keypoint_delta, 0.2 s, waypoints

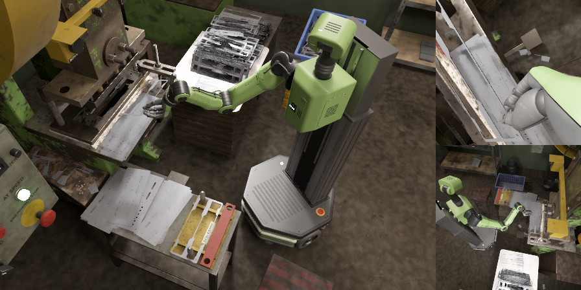R -300 1113 1048, -97 24 4, 24 96 15, 0, tips 17 42 124, 20 54 125, 4 49 125, -12 44 119. Base. Camera 1978, 1 79 61, 100 -1 0

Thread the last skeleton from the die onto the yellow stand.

R500500501500500499500500499t498527486i500482491m501492495r500501501 B499500505
